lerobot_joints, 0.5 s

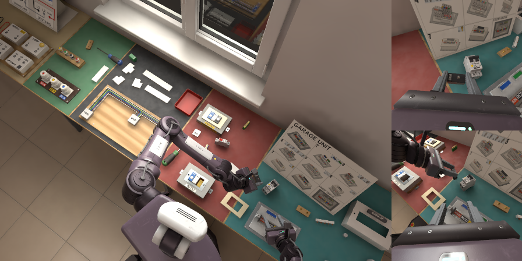R joints 57 86 -85 129 -27 -3 -114, 417 -179 165, 40 58 -71, 82 -57 0, 50. L joints 62 32 -99 104 -16 -53 -81, 524 -9 85, 68 -25 -69, -35 -94 0, 43. Torso joints 807. Base. Camera 72 -61 1508, 26 28 -92, 75 -67 1
{"right_j1.pos": 57.5, "right_j2.pos": 86.4, "right_j3.pos": -84.7, "right_j4.pos": 129.3, "right_j5.pos": -26.7, "right_j6.pos": -2.5, "right_j7.pos": -113.8, "right_grip.pos": 46, "left_j1.pos": 61.9, "left_j2.pos": 32.5, "left_j3.pos": -99.4, "left_j4.pos": 103.6, "left_j5.pos": -16.2, "left_j6.pos": -53.1, "left_j7.pos": -80.7, "left_grip.pos": 39, "t1.pos": 806.7, "forward.pos": 0.0, "left.pos": 0.0, "turn_left.pos": 0.0}

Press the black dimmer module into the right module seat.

{"right_j1.pos": 57.5, "right_j2.pos": 86.4, "right_j3.pos": -84.7, "right_j4.pos": 129.5, "right_j5.pos": -26.8, "right_j6.pos": -2.6, "right_j7.pos": -113.8, "right_grip.pos": 46, "left_j1.pos": 66.5, "left_j2.pos": 52.1, "left_j3.pos": -96.0, "left_j4.pos": 123.8, "left_j5.pos": -23.8, "left_j6.pos": -42.2, "left_j7.pos": -86.8, "left_grip.pos": 30, "t1.pos": 806.6, "forward.pos": 0.2, "left.pos": -0.1, "turn_left.pos": 0.0}
